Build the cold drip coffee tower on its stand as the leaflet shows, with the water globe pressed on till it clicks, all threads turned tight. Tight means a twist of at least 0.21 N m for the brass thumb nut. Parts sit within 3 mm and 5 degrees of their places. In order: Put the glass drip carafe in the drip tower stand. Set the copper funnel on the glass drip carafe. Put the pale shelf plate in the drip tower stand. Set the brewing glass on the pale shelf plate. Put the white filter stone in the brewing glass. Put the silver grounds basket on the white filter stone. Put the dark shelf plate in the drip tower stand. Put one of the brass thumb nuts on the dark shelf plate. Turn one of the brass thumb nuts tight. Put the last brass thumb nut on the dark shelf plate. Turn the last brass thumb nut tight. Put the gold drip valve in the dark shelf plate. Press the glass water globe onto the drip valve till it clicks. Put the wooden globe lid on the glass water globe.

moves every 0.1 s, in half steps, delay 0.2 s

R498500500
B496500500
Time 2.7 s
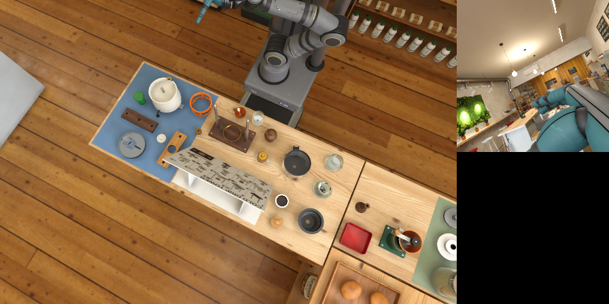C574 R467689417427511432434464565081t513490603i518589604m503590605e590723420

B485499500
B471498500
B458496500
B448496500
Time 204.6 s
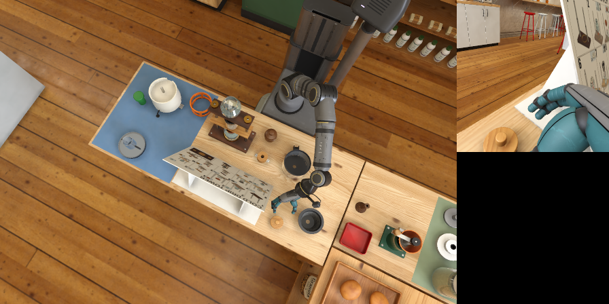C574 R552812273492581442401500513063t512502604i520577605m505577606e586760376

hold
hold
R498498502
hold
R496498501
hold
R498498502
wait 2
Ri499501500m500499500
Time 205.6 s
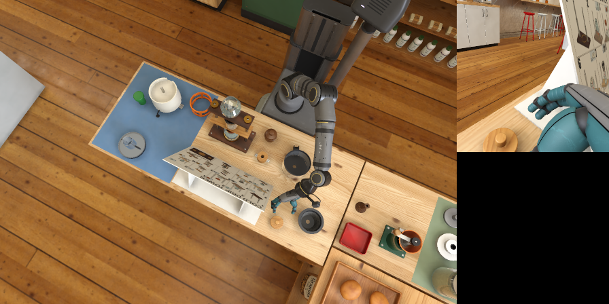C574 R551812274492581441401500513063t512502604i520577605m505577606e586760376

Rt500497500i498504500m500489497
Rt500493500i495508500m499470485
Rt500490500i494510499m500464469
Rt500491499i495508498m501472461
hold
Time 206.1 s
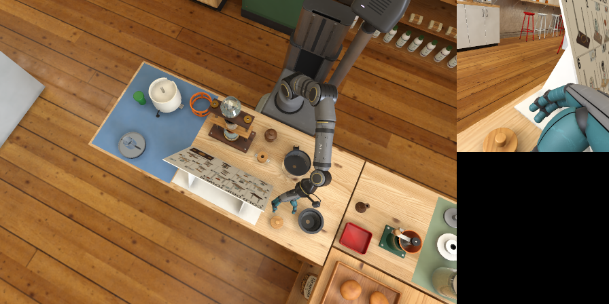C574 R551812274492581441401500513062t512499604i518581605m504564602e586760377

hold
hold
hold
R488520490t501505501i500494500
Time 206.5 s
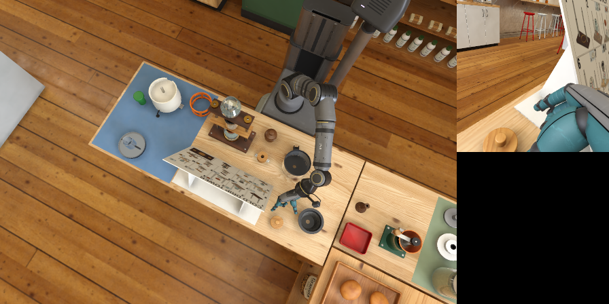C574 R551812274492581441401500513059t512490603i513586605m505537564e586760377

R480540478t501511501i500489500
R474560465t500512501i499488500
R475570459t500512500i500489500
R480566457t500511500i500488500
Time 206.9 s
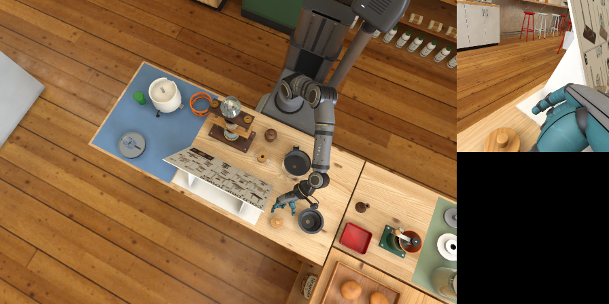C574 R550816272492581441401500513047t513497605i513577605m505536563e586761375

R487556463t500512500i500490500
R493536474t500511500i500495500
Rt500501500i500497500
Rt500511498i501486497m500500498
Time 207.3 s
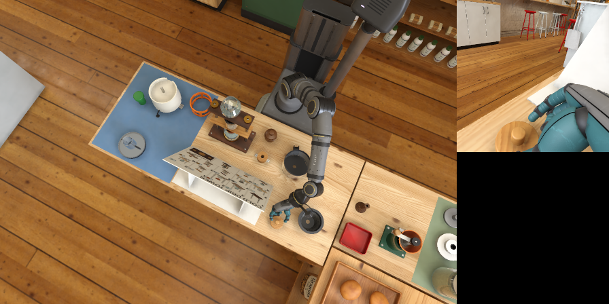C574 R547826265492581442401500513027t513511605i513564605m505536563e586768367

Rt500501500i500499500m500500499
Rt500507499i500495499
Rt500498500i500506501m500500501
Rt500503500i500497500
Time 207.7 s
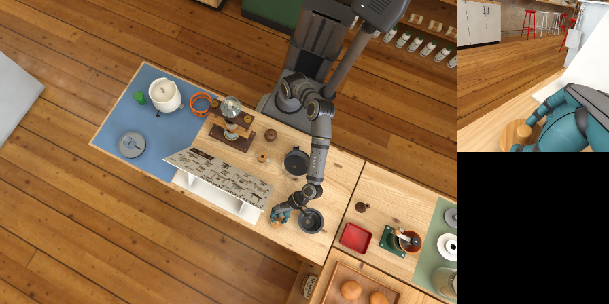C574 R547827264492581441401500513017t513517604i513558605m505536561e585770365

Rt500503501i500498501
hold
Rt500504500i500496500
Rt500505500i500495500
Rt500505500i500495500
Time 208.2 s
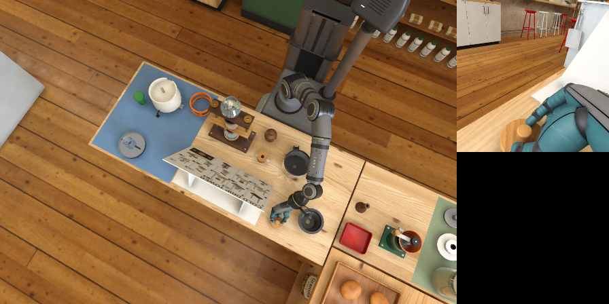C574 R547827264492581441401500513014t513520605i513557605m505536562e585770365

Rt499504500i500495500
Rt499505500i500494500
Rt500504499i500496499
Rt501509497i502491497m500500498
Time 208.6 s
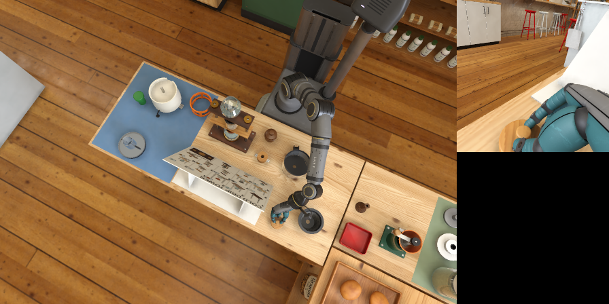C574 R547827264492581441401500513007t513525605i513552606m505536562e585770365

Rt502513495i503487494m500500497
Rt501514496i502487495
R499486504t502515495i502486495m500500497
R499462508m500500497
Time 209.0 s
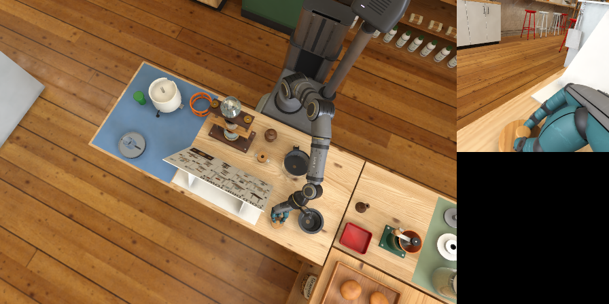C574 R547827264492581441401500513005t513526604i514551605m505536561e585770365

R500432520
R499406538
R499388557500502500500m500500497
R498380573
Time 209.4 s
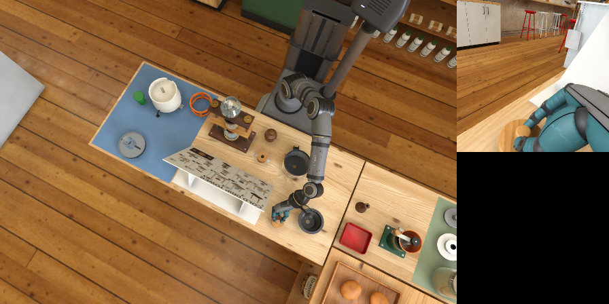C574 R547823265492581441401500513005t513526604i514551605m506536557e585768367

R501380580500504500500
R498380583t502514496m500501498
R496382585500504500500
R494384586
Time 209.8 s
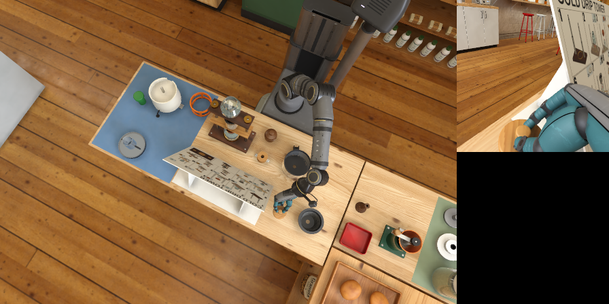C574 R547804275492580441401500514005t513527604i514551605m506537555e584757379

R489386590500504500500
R485388591
R481388592502504500500
R474392595502504500500
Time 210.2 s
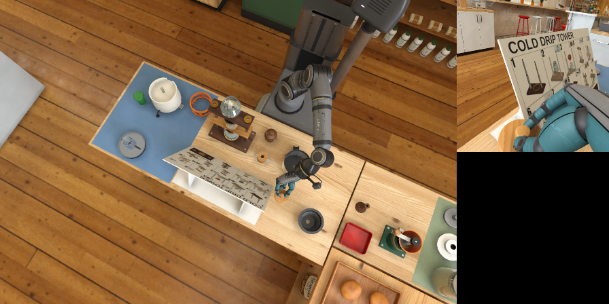C574 R547785289491580441401500516005t513526604i514551605m506538553e579749393

R467396598
R459402600500504500500
R452408601500504500500
R446412602500506500500
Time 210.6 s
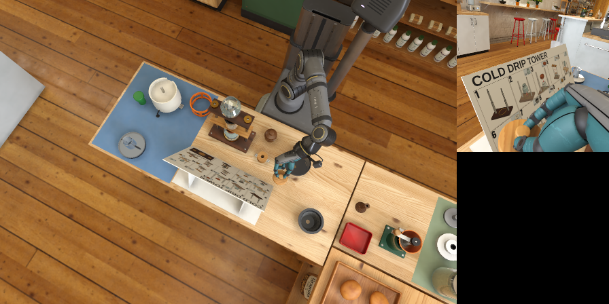C574 R543768304490580441402500517005t513526604i514551605m506538553e572745406

R439418605
R435422606
R435426608500504500500
R437428608e465516556
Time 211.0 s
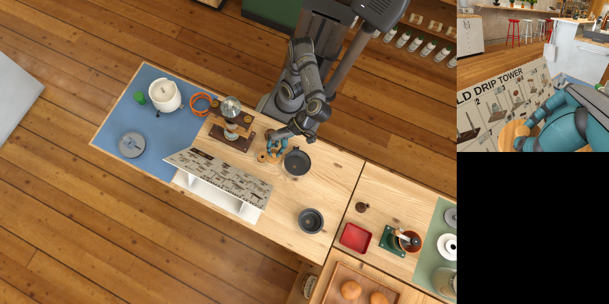C574 R536753321488580441402500520005t513526604i514551605m506538553e564745418

R436432610e468516553
R436436612502502500500e470518551
R435444616502504500500e474520552
R435456620502506500500
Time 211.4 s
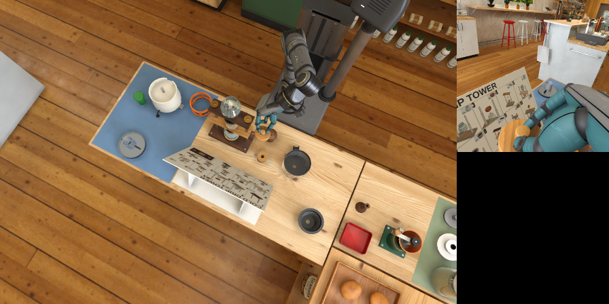C574 R526741338487580441402500521005t513526604i514551605m506538553e558748428

R432470621500508500500
R430484623500510500500
R435498616500510500500e486532563
R442510601502510500500e487532557
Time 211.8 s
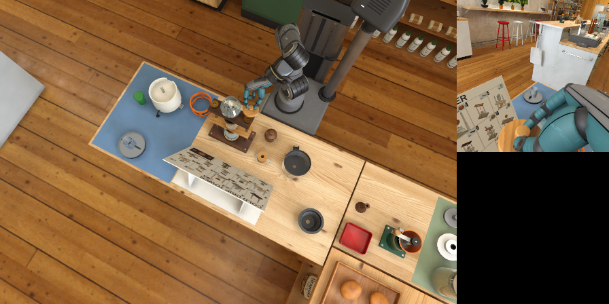C574 R515733358486580442403500524005t513526604i514551605m506538553e554751437

R455514575502508500500e490526543
R473510544
R488506518500504500500
hold
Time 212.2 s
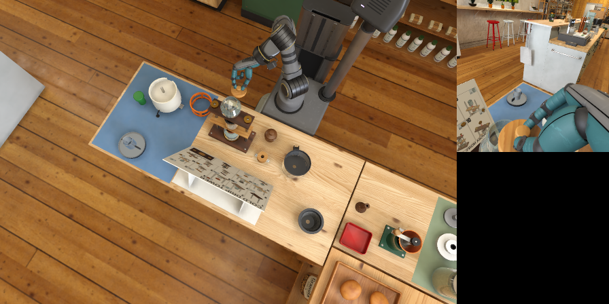C574 R506734375483580443404500529005t513526604i514551605m506538553e552756447

R498500500
hold
hold
hold
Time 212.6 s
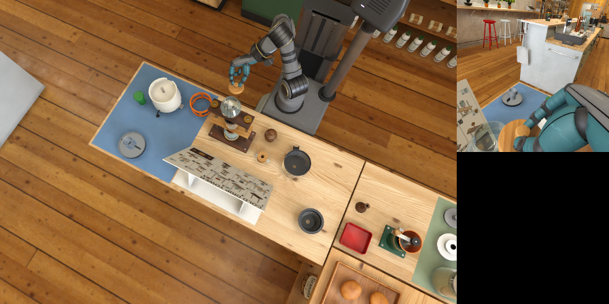C574 R504734378482580443405500530005t513526604i514551605m506538553e552757448

R499500496
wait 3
R498500498
hold
hold
R490504478
R482506456500500498500
R475510438
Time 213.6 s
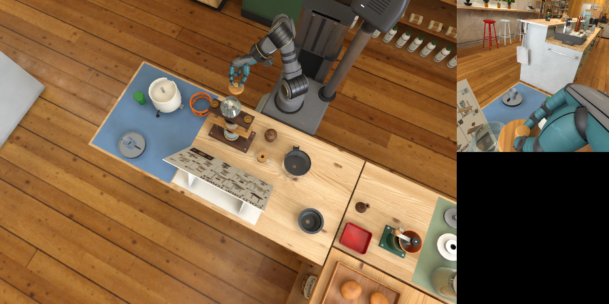C574 R504734377482580443405500530005t513526604i514551605m506538553e552757448

R473510436
R479516451e490490476
R485522471
R492528486
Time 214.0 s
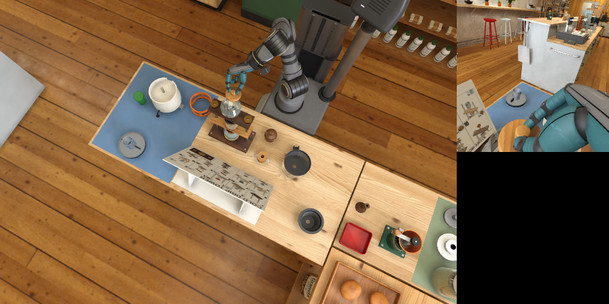C574 R501736369483581443405501530005t513526604i514551605m506538553e552754443

R497528495
R498520498
hold
hold
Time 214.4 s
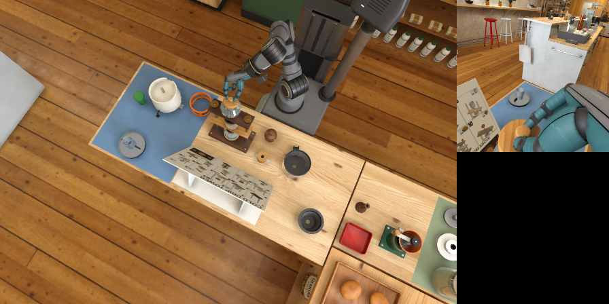C574 R499740366482580443405500530005t513526604i514551605m506538553e551755443

hold
Rt503514496m500500499
hold
Rt501507498i500493498
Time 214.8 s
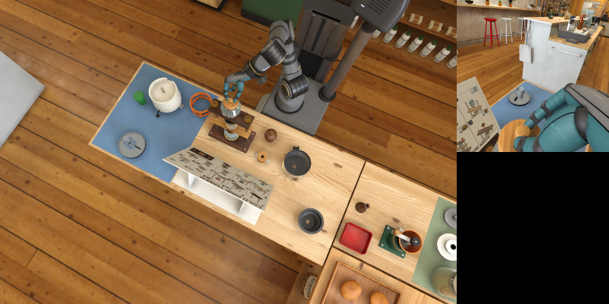C574 R499741366482580443405500530005t513526604i514551605m506538553e551755444

Rt499500500i500500501m500500501
R498498498t499499500i500501500m500500501
Rt499498500i500501500
Rt499498500i500502499
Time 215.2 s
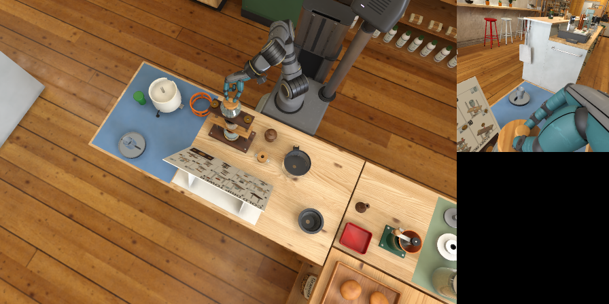C574 R499741366482580443405500530006t514526605i513552606m506538553e551755444

Rt499497500i500503500
R501490506t500493500i500509500m500500502
R505474519t500488500i500513500m500499506
R513458539i500512500m500499506
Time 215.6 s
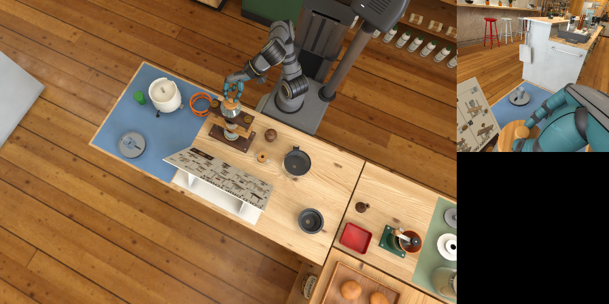C574 R499741366482580443405500530010t513523605i513554606m506538553e551755444

R523448561m500499506
R536452580e508510524
R545464594m500500503e513518539
R546478592e526520546
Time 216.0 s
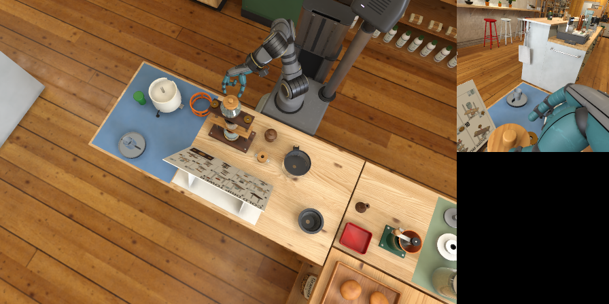C574 R501735371482580443405500530027t513512605i513567606m506536560e552755444

R542486581e533516541
R532492557
R518496532
hold
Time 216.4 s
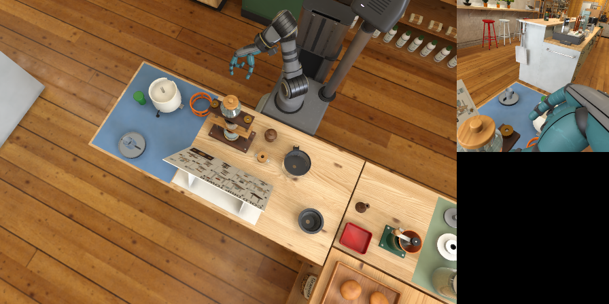C574 R508731386482580443405500530028t513511605i513568606m506536562e555758451

hold
hold
hold
hold
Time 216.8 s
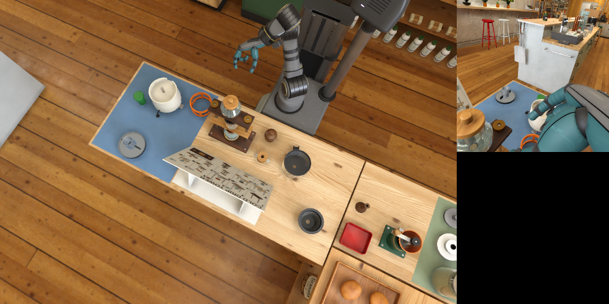C574 R511730390482580443405500530028t513511605i513568606m506536562e557759453

hold
hold
hold
hold
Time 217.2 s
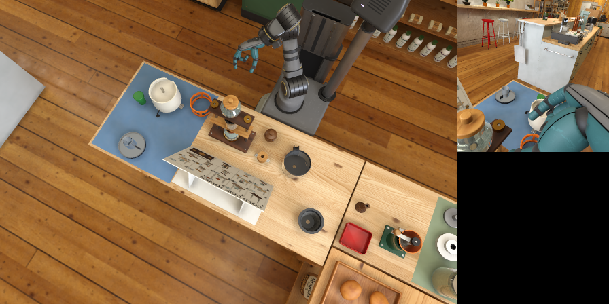C574 R511730390482580443405500530028t513511605i513568606m506536562e557759453

hold
hold
hold
hold
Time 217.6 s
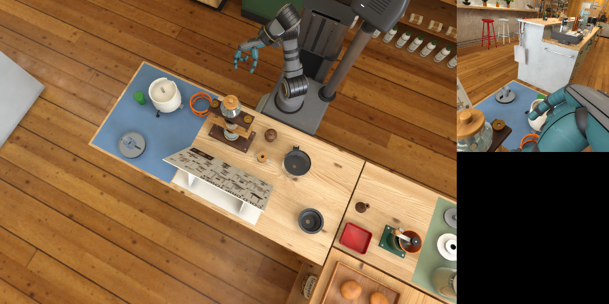C574 R511730390482580443405500530028t513511605i513568606m506536562e557759453

done
